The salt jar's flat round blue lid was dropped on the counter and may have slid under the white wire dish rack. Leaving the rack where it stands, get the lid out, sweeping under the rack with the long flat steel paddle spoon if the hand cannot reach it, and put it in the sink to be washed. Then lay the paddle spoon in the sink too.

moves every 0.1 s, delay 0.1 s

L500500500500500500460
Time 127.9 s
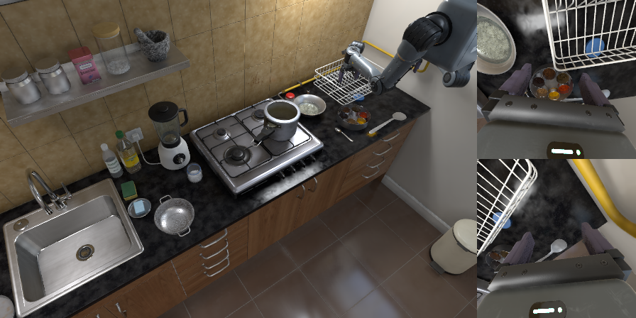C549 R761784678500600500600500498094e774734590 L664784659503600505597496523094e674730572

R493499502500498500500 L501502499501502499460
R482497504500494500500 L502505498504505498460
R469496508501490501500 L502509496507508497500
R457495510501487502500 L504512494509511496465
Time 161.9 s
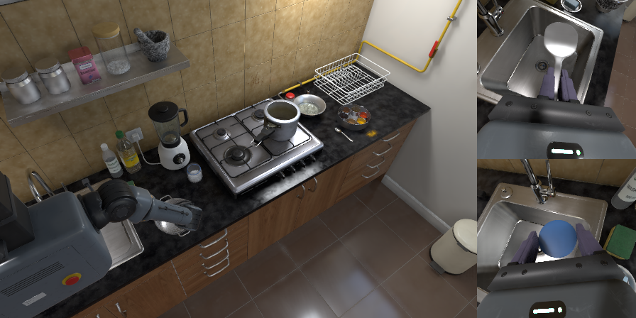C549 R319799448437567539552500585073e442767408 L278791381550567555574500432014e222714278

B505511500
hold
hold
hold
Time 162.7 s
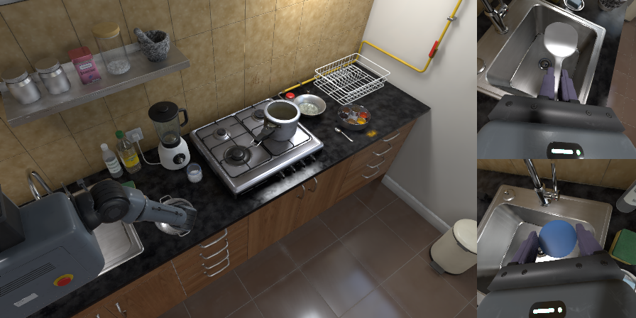C549 R317799448437567539552500585073e439767407 L276791381550567555574500432014e219714277

R498510498
R495522496
R493534493
R491542491
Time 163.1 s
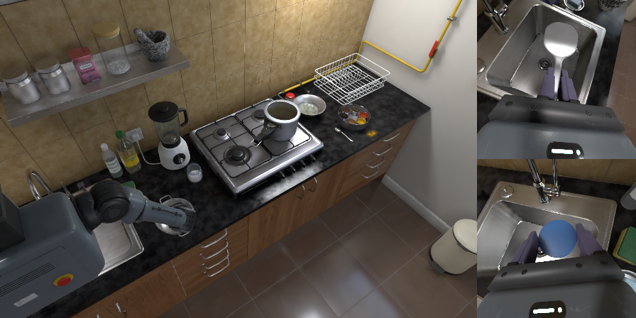C549 R315808446437567539552500585073e438769405 L276791381550567555574500432014e219714277

R490546491500500499500e487511486
R490546492e484512487
R490546493e483511490
R490547496e481511492
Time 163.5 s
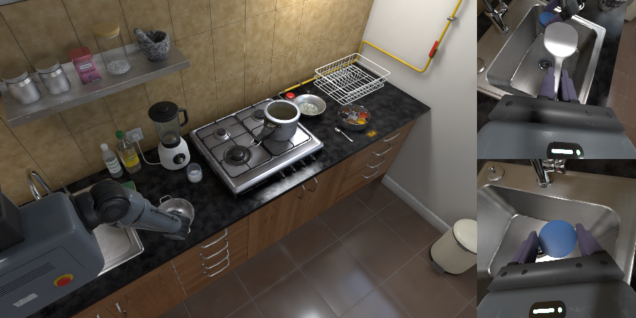C549 R310828442437568538552500585073e431774400 L276791381550567555574500432014e219714277

R489547499e478510497
R487546501499500500500e477507508
R487545504e474506510
R488545506
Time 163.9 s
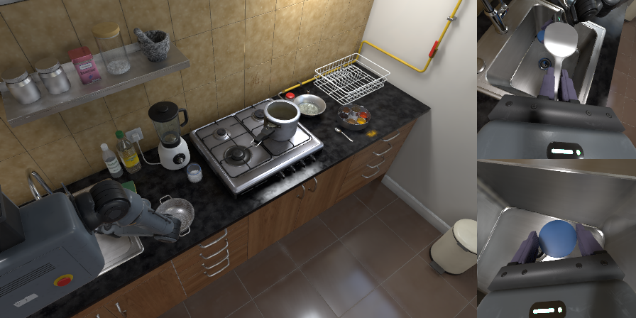C549 R305849443437568538552500585073e421778401 L276791381550567555574500432014e219714277

R489545504
R490544503
R493538503e471503508
R496530502500500499500e477501508
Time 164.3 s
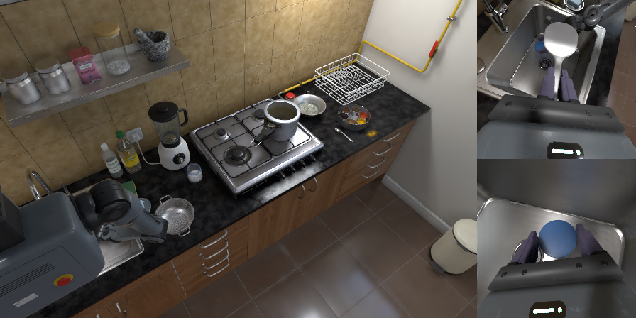C549 R300868444437568538552500585073e407780402 L276791381550567555574500432014e219714277

R499522502
R499515500
R499507500
hold
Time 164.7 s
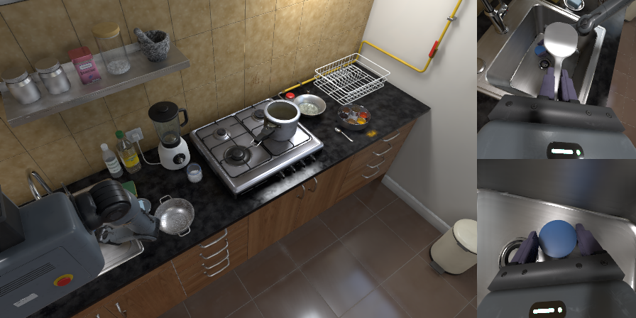C549 R300875445438568538552500585073e401781403 L276791381550567555574500432014e219714277

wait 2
R500500499
hold
R501501500
hold
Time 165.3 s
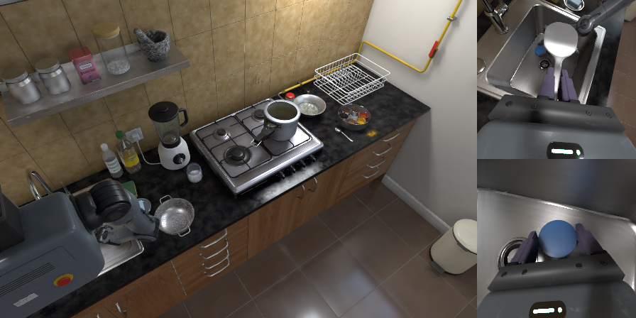C549 R300875445438568538552500585073e401781403 L276791381550567555574500432014e219714277

hold
hold
R500500500500500500521
hold
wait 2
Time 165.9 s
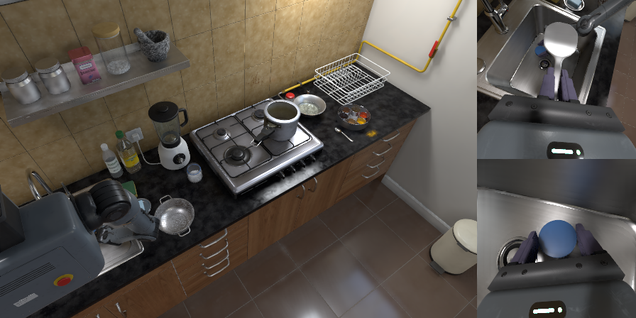C549 R300875445438568538552500585085e401781403 L276791381550567555574500432014e219714277

hold
hold
R501493498
R503482495
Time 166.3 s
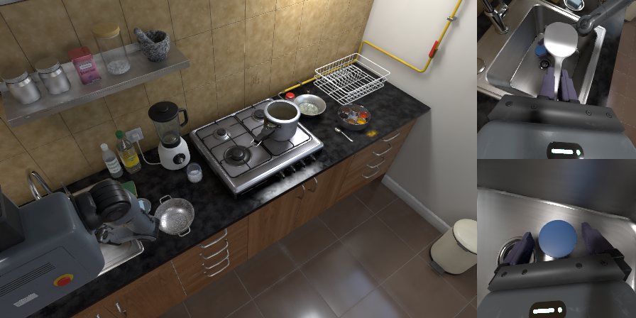C549 R300874445437568538552500585094e402780403 L276791381550567555574500432014e219714277

R508471494
R512459494
R516453496e540491502
R520452499e540489503
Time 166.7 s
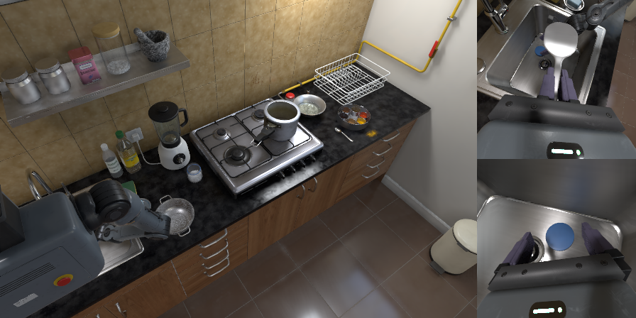C549 R305857442438568538552500585094e418778404 L276791381550567555574500432014e219714277

R522453501e539486506 L504504504
R523454502e537483507 L511512511
R525454503500501501500 L520520518
R527456503499502501500 L527528524499499501500
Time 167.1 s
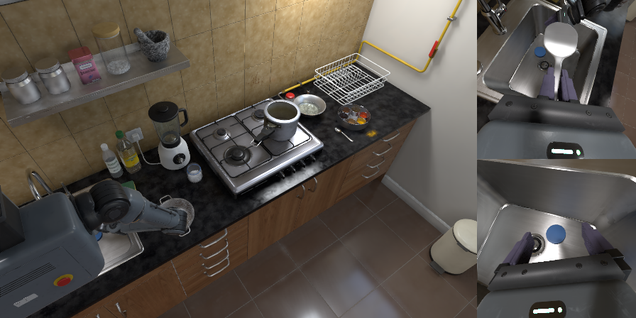C549 R315837442438568538553500585094e434770407 L280796385550567555574500432014e219723282

R530459501497503502500 L530532528
R534460501495505503500 L531532530499499501500
R536462501494506504500 L531533529
R536463501495506504500 L531533528499499501500
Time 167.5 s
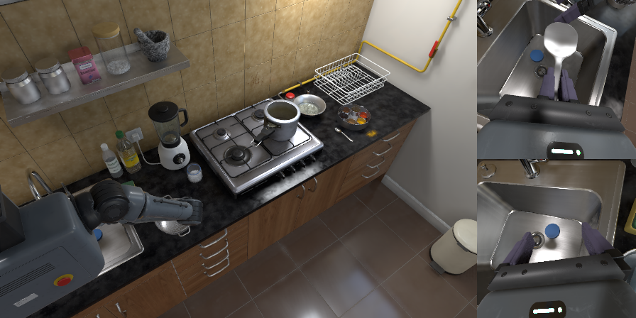C549 R330819443438568538558508581094e451757411 L294811398549569554574500433014e225745296

R534465501495506503500 L531532528
R531469501495505503500 L531532528500499501500
R524475501496504503500 L528534528500499501500
R515483500497503502500 L524538526499499500500
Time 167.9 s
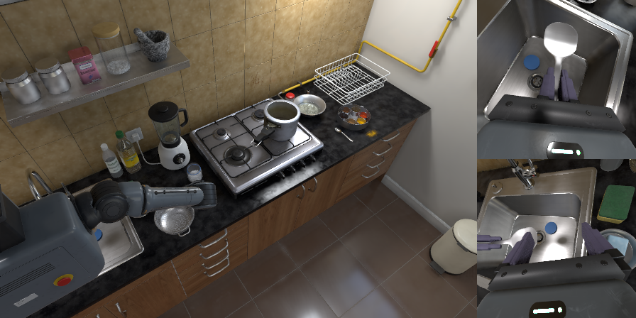C549 R344805443438568538564516575094e463737417 L307826411547570554575500434014e236761309

R507491499 L516543523499498501500
L508547519
R501499500 L504550515499499501500
L500551515
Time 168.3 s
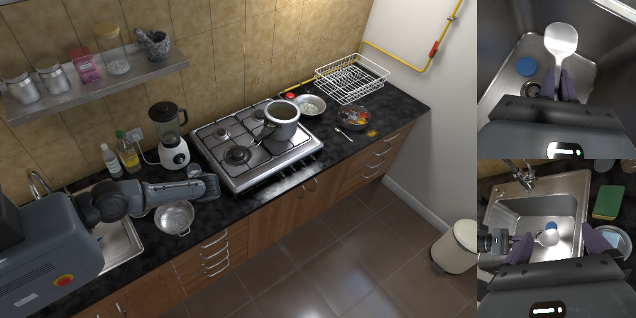C549 R346803443437568538565518574094e465733419 L312846420546571554576500435014e247769320

R500500501 L500549514500499501500
L500545510
L499539506499499501500
L498531503
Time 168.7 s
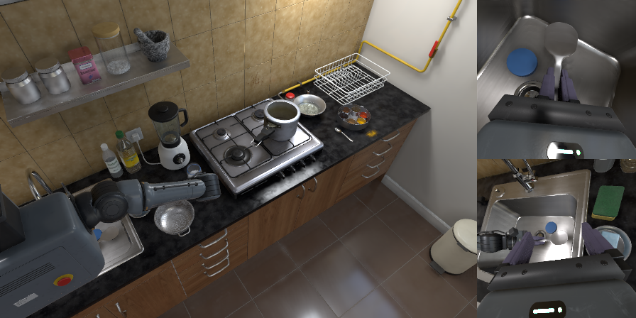C549 R346803443438568538565518574094e465733419 L313867425544572554577500436014e258774330

L499523501e511502514
L500518500e507500512
L499512501
hold
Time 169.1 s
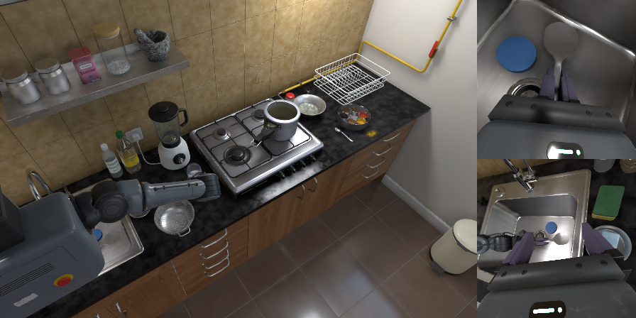C549 R346803443437568538565518574094e465733419 L313875425544572554577500436014e262774335

hold
hold
L499501498499500500537
hold
hold
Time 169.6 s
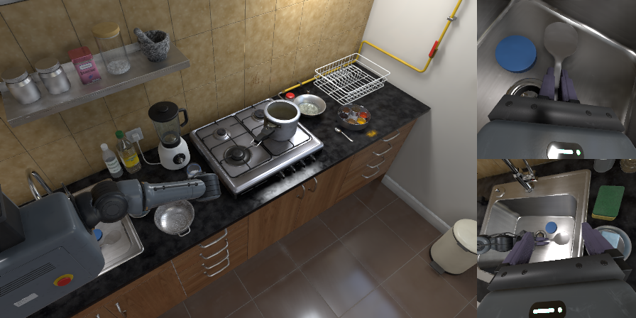C549 R346803443437568538564518574094e465733419 L313875425545572554577500436014e262774335

hold
hold
hold
hold
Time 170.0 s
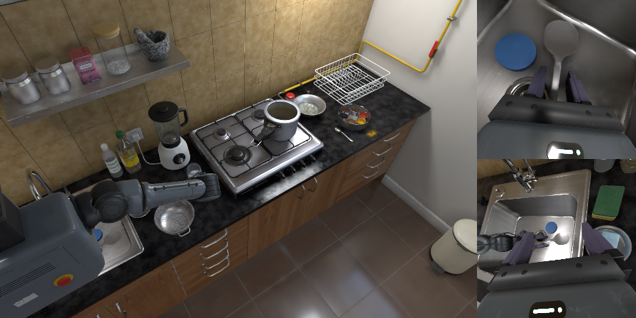C549 R346803443437568538564518574094e465733419 L312875425544572553577500436051e262774335

hold
L500494500
L500482500
L499469498
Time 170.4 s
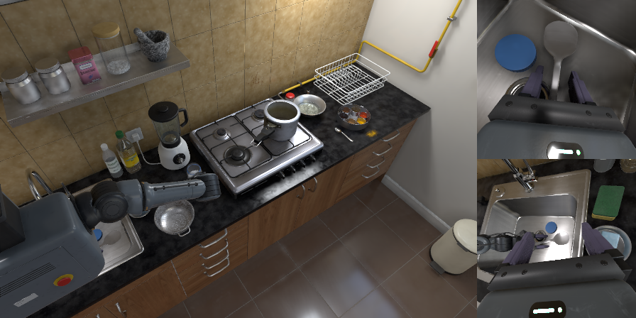C549 R346803443437568538564518574094e465733419 L312873425544572553577500436051e259774333

L498459495
L497453491
L496451487
L496451485
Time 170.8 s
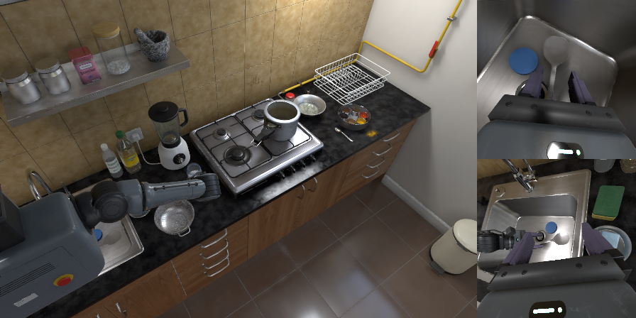C549 R346803443437568538564518574094e465733419 L312854422544572553577500437051e247769324

L496452485
L496452485
L495452485
L496456485
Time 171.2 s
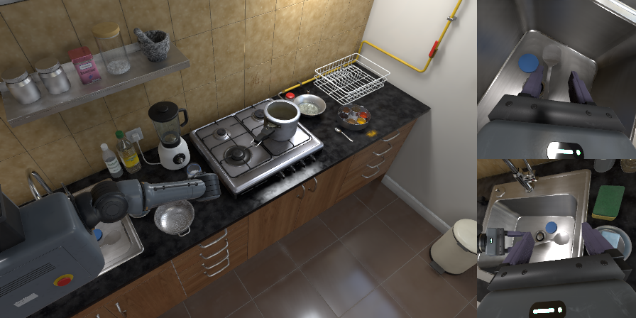C549 R346803443437568538564518574094e465733419 L310833415544572553577500437051e237761316

L496460487
L497468491
L499479494
L500489496
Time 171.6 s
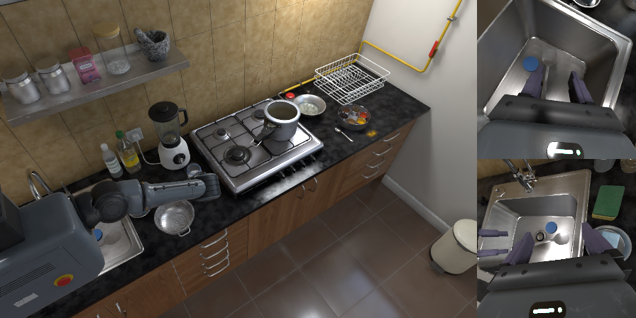C549 R346803443437568538564518574094e465733419 L308817410544572553577500437051e231756312

L500495499
hold
L500500500
hold
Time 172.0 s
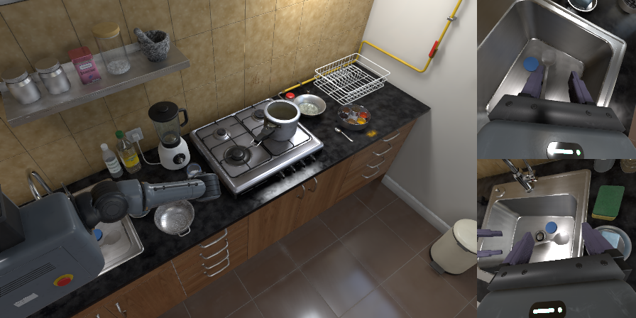C549 R346803443437568538564518574094e465733419 L308815409544572553577500436051e231755312

hold
hold
hold
hold
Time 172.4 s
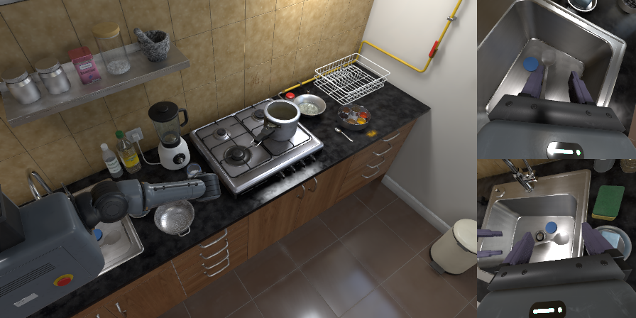C549 R346803443437568538564518574094e465733419 L308815409544572553577500436051e231755312

hold
hold
hold
hold
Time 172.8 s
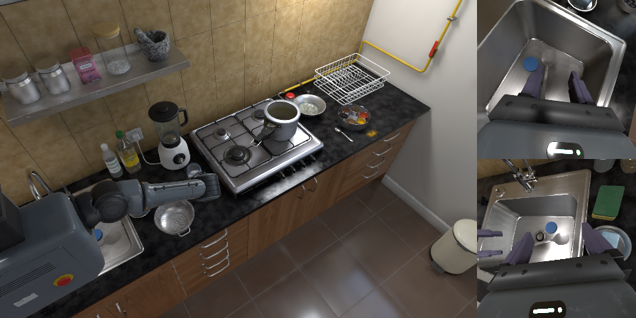C549 R346803443437568538564518574094e465733419 L308815409544572553577500436051e231755312

done
